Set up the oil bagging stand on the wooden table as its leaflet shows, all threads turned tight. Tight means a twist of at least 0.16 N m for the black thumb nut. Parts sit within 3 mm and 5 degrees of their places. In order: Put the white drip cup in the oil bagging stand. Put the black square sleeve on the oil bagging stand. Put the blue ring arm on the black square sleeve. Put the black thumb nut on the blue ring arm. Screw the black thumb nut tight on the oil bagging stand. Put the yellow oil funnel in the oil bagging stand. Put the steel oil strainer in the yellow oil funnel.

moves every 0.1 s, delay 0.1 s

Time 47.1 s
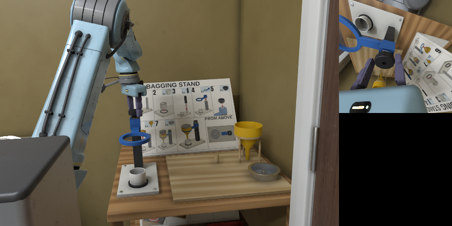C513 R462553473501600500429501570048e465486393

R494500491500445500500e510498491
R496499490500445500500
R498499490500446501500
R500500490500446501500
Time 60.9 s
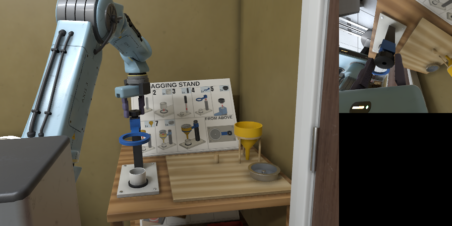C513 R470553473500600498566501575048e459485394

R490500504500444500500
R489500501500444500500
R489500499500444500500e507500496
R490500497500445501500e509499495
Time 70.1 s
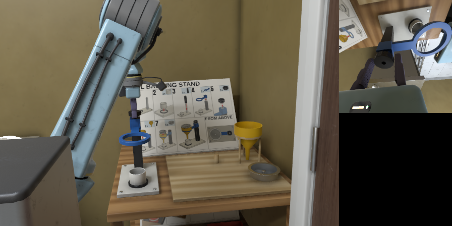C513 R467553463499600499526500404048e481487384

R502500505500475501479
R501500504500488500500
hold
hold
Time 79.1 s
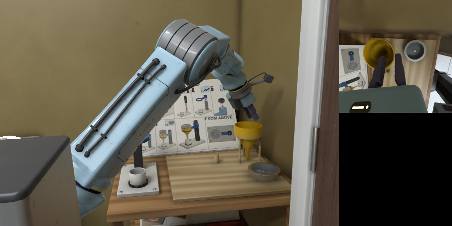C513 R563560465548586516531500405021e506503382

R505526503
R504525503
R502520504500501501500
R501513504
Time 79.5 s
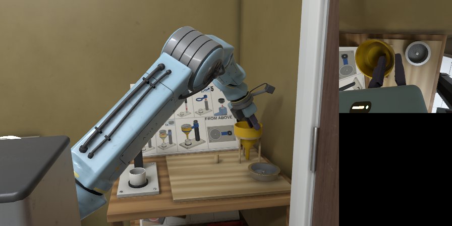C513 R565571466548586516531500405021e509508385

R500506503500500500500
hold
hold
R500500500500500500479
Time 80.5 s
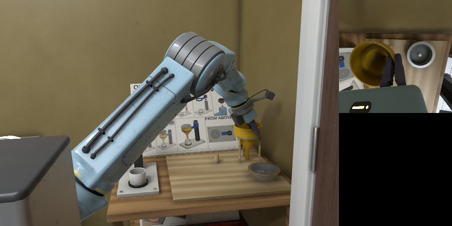C513 R565573467548586515531500405004e510509386

hold
hold
hold
R500489500
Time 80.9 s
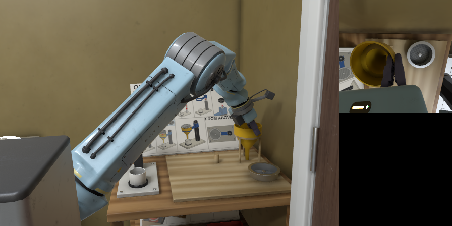C513 R565573467548586515531500405003e510509386

R500477500500499500500
R500463500500496500500e496491494
R500454501500492500500e496490491
R499450500500490500500
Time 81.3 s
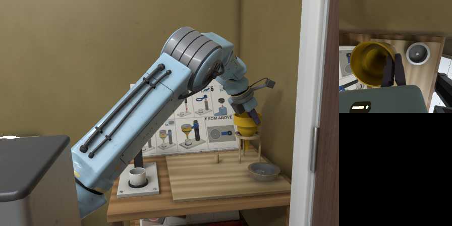C513 R565561468547586517535500406003e508507384

R496450499500489500500
R489451496500490500500
R479451493500491500500
R471455490500492500500
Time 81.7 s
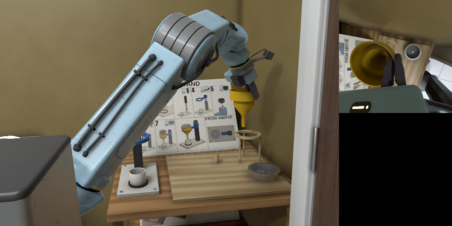C513 R561540466544586525549500413003e504501380

R467458488500493500500e480477479
R463462486500494500500e478477478
R461464485500495500500e474477479
R459465485500496500500e472477480
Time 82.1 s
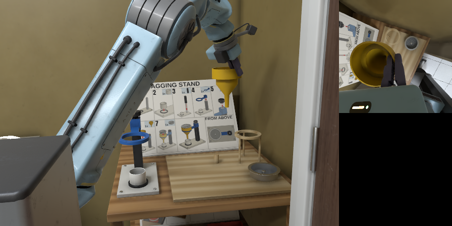C513 R546522461541586529558500419003e495490372

R459467484500496500500
R458468484499497501500
R458468484499497501500
R461470485500497500500
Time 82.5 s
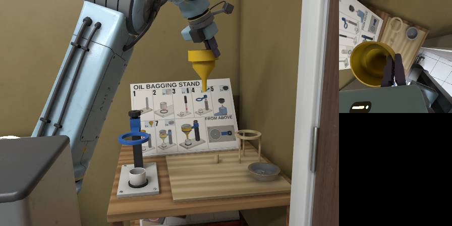C513 R526505453539586532563500423003e478479362

R464472485500497500500e476489484
R465473487500497501500e488494484
R466473487500497501500e498498484
R464473486500497500500e503499484
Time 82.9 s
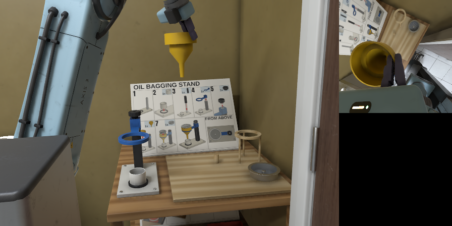C513 R510493447537586534567500426003e471475355

R460472484500497500500e505500485
R458475483500497500500e504500487
R459483484500497500500e496499486
R462493485500497500500e492497485
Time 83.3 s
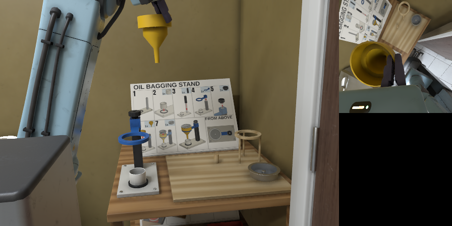C513 R495483441536586536571500429003e472475350

R468505487500498500500
R474517489500498501500
R481531492500498501500
R486542494
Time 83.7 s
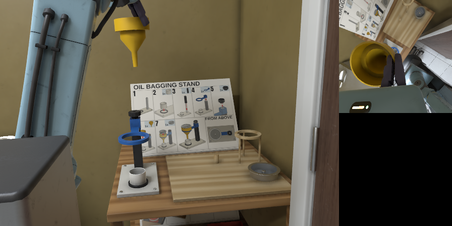C513 R481488436534586537573500432003e471475343

R491550496
R495554498500499501500
R498555499
R500555499e518508497
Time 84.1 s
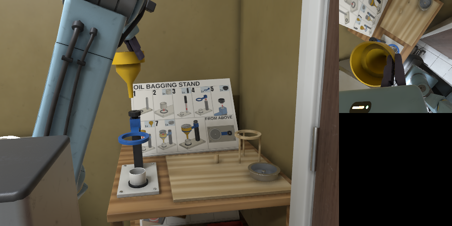C513 R478510435534586537574500433003e481479338

R499555499
R499554499
R500550500
R500544500
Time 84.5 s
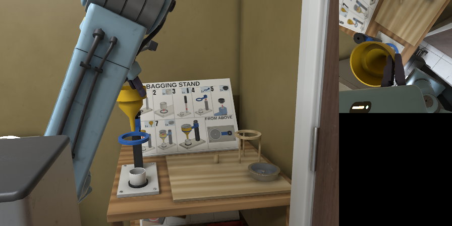C513 R478534435534586537574500433003e487482338

R500537499
R500529499
R500521499
R499513500
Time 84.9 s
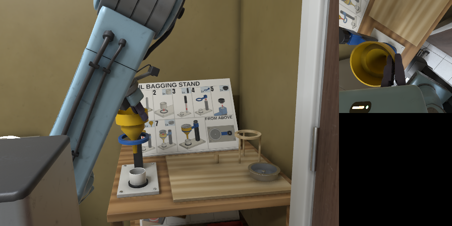C513 R478549434534586537574500433003e490483342

R500507500
hold
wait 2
R500500500
hold
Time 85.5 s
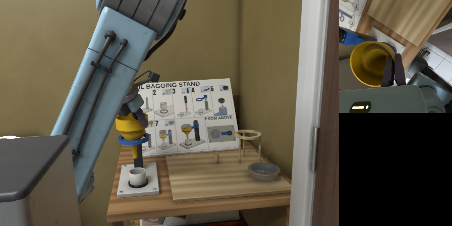C513 R478552434534586537574500433003e491483343

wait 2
R500501500
R500504501501500501500
R501505501
R501505501
R500505501
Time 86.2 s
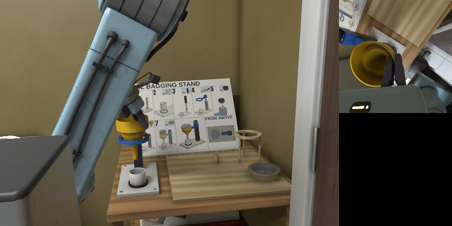C513 R478553435533586538574501433003e491484343

R500506501
R501505500
R501505500
R500505500
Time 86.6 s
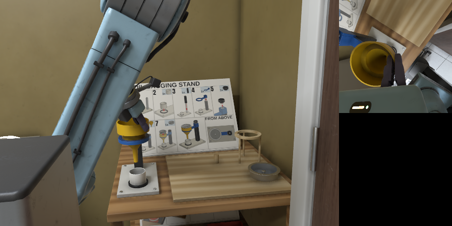C513 R478555435533586538574501433003e492484344

R500506500
R500505500
R501505500
R501505500
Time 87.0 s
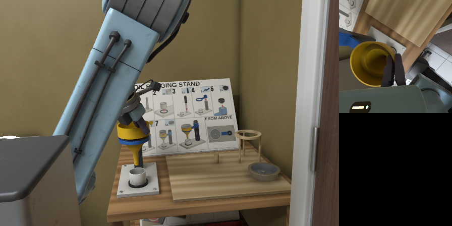C513 R478558435533586538574501433003e492484345

R500506500
R500506500501499500500
R500506500
R500499500499500500500
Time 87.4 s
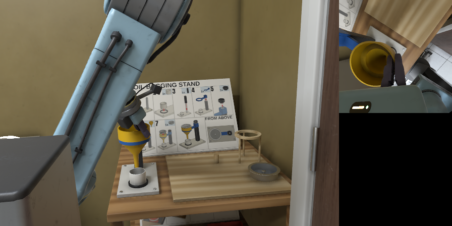C513 R479560435533586539574502433003e493484346

hold
hold
hold
hold
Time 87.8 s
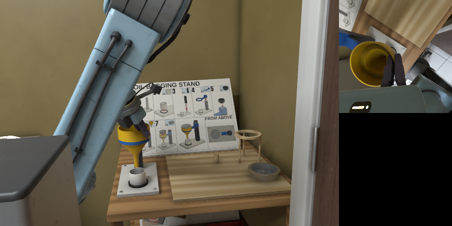C513 R479560435533586538574501433003e492484346

hold
R500500499500500500511
hold
hold
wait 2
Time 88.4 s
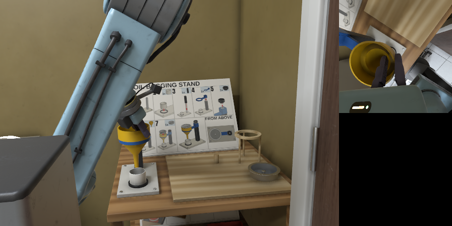C513 R479560435533586538574501433017e492484346

hold
Re494497499
Re482490498
R500500500e471485497
R500501500e467484498
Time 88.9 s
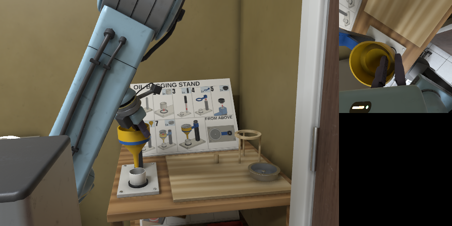C513 R479560435533586538574501433017e485481345

Re467486499
Re467487500
Re468489501
Re469490502
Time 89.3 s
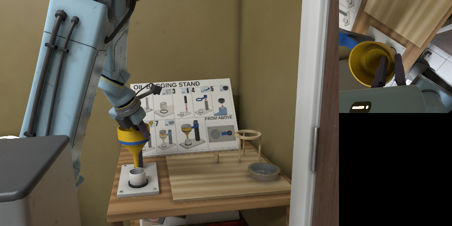C513 R479560435533586538574501433017e471475345

Re470492503
R500501500e472494503
Re474495504
Re477496504
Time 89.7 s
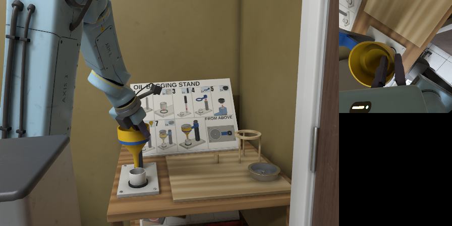C513 R479560435533586539574501433017e462472346

R500500500499500500500
hold
hold
hold
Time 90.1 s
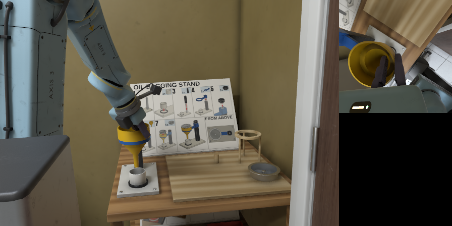C513 R479560435533586538574501433017e456471347

R500491497
R500482494501501500500e519503480
R503478494501504500500e514503481
R506480497500508500500e505502490
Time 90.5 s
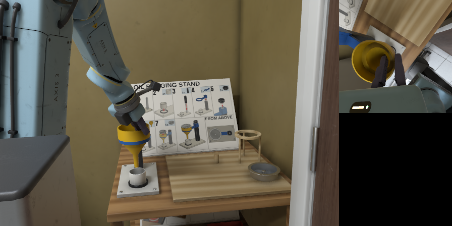C513 R479555433534586538573502432017e461472341

R514483500500513500500e495499500
R522488500500517500500
R528497503499515500500
R533504503499512500500e469496527
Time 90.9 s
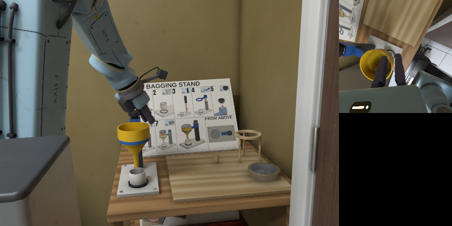C513 R486548433540586531558502419017e457471344

R531508503499508500500e455497535
R526507502500505500500e450500539
R522505503501503499500
R522507502500503499500
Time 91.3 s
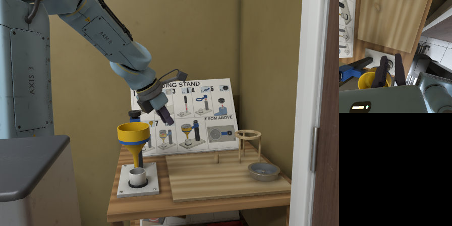C513 R497551434543587526550501413017e442471356

R522509503500503500500e487506530
R524509503500502500500e494507530
R528511503500502500500e500508532
R530513503500502500500e504510534
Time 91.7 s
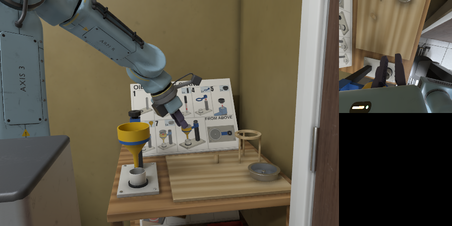C513 R507554436544586524546501411017e435473370

R526511503500502500507e503510530
R513505501e501506516
hold
hold
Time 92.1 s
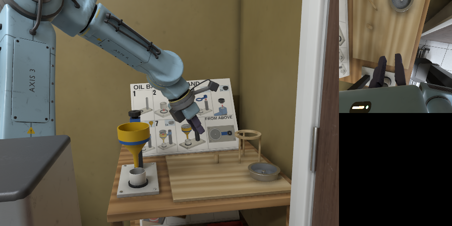C513 R517558437545586523544501410024e436477381

hold
hold
R500500500
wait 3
R500499500
R500497500500500499500
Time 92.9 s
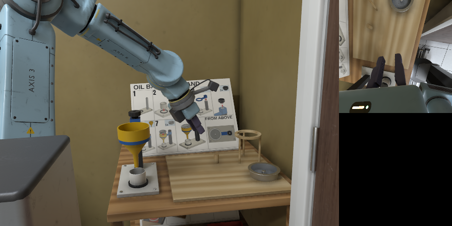C513 R517558437545586523544501410024e436477381

R501494500501500499500
R501492501502500499500
R501490500502500499500
R501488500502500498500
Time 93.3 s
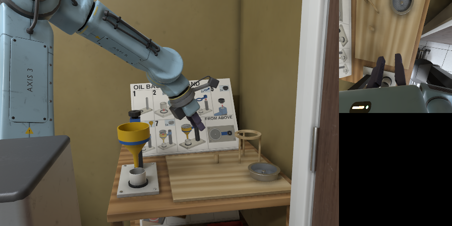C513 R517555437546585525544502410024e436476380

R502486500503500498500
R503485500503499498500
R503483499503499498500
R503482498504500498500
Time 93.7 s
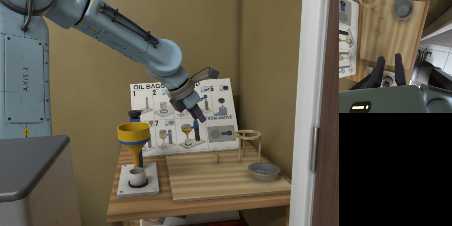C513 R518549437548583528545504411024e435475376

R504480498505500497500
R506480497505500497500
R506480497505501498500
R507480496505501499500
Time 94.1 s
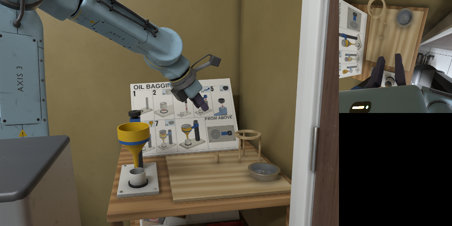C513 R520540435552578535545510411024e436473367

R508481495505500499500
R510482495505500499500e511496480
R511483495505501499500e513497480
R512486494505501499500e513498482
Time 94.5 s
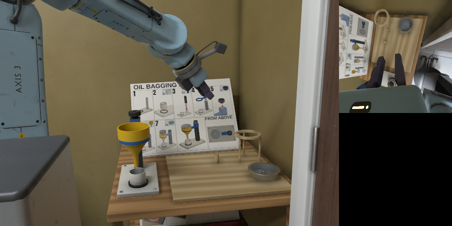C513 R524532433553575539544515412024e439471361

R513489494505501500500e515498483
R515491494505501500500e517499484
R517493494504501501500e519500485
R517496496503501501500e523501487
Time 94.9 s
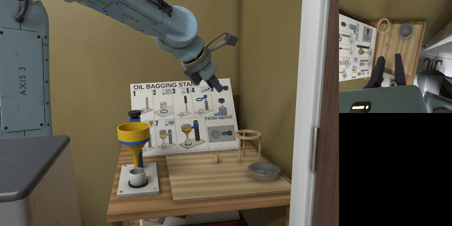C513 R529528431553572544543521412024e445471353

R520500495503502502500e524501489
R519504497503502502500e524502492
R519508498502502502500e524504495
R520511499501501502500e525505498
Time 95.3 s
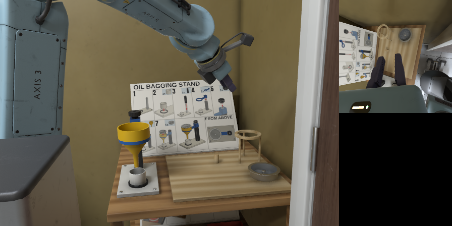C513 R539529429552572545539527412024e458472348

R520514501500501502500e526505501
R519517502500501502500e526506503
R518520503499502503500e525507506
R517522504498502503500e524508509
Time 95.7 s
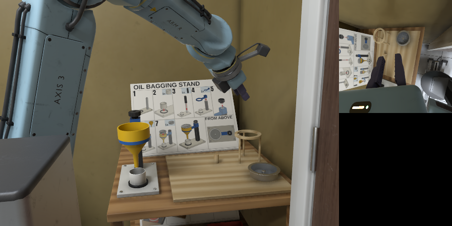C513 R547537430550575544537527411024e469474349

R516525506497501502500e524508511
R515526506497500501500e522509513
R514526507497500501500e520509515
R513527508496501502500
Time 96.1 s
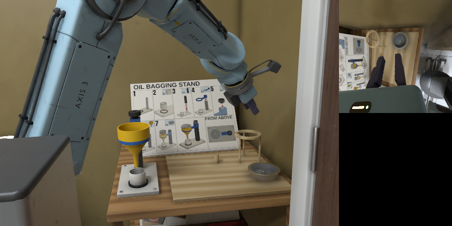C513 R553547432549577540535525410024e477477353

R511528508495501501500
R510528507495500500500
R508527508495500500500
R507526508495500500500e510510521
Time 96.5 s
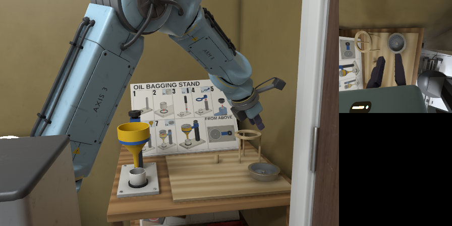C513 R559560436548581533534518408024e487483362

R506524508495499500500e507509521
R505522507495499499500
R505521506495500499500
R503519506496499499500
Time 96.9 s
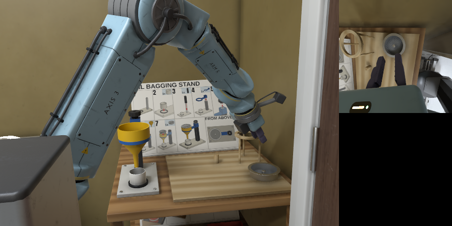C513 R561569439548583528535511407024e489486369

R502518506496499499500
R502515505496500499500
R501513505496499499500
R502511503497499499500
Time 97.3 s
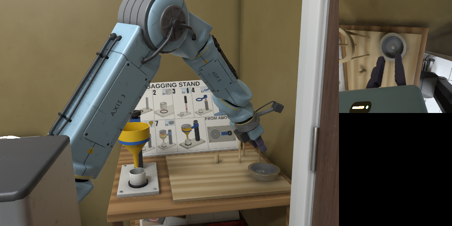C513 R562577441549584523536504407024e492490376

R502510503498500499500e499504512
R501508503498500499500
R500505502498499499500
R500503500
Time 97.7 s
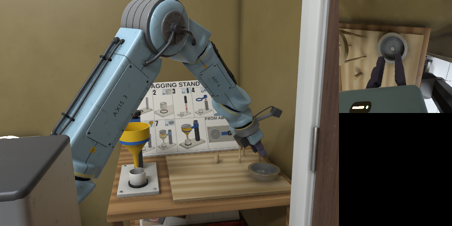C513 R562580442550584521537501407024e492491380

R500502501
hold
hold
hold
R502508502
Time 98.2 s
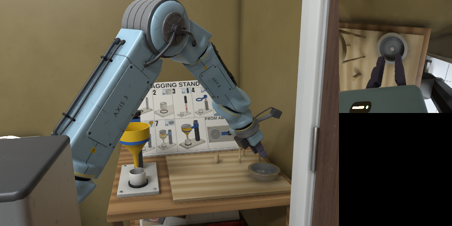C513 R562581443551584520537500407024e492492381

R504517504
R506523505
R507523504
R506524504
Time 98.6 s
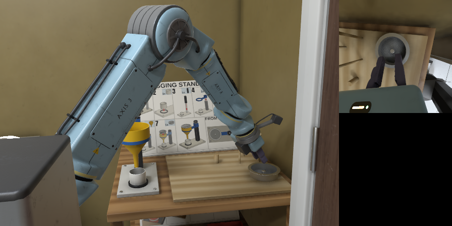C513 R564587444550584520537500407024e495495384

R505522505
R504516505
R502510505
R501505502
